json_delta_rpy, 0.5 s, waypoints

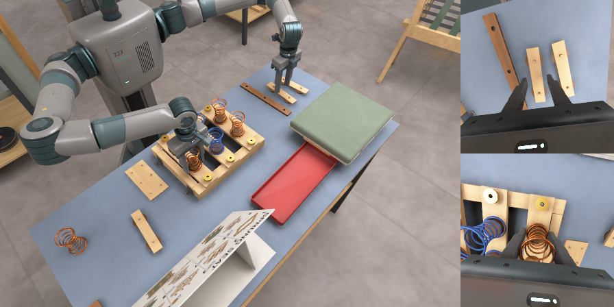R 593 -113 934, 0 0 -100, 0 -100 0, 58. L 546 440 909, 0 0 -100, 8 100 0, 50. Base. Camera 1087 -395 1771, -42 39 -82, 70 71 -2

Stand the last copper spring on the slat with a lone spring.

{"right": {"position": {"x": -0.2, "y": 0.2, "z": 5.2}, "rotation": {"roll": 0.1, "pitch": -0.1, "yaw": 0.0}, "grip": 0.58}, "left": {"position": {"x": -0.2, "y": 0.1, "z": 0.1}, "rotation": {"roll": 0.1, "pitch": 0.0, "yaw": 0.0}}}
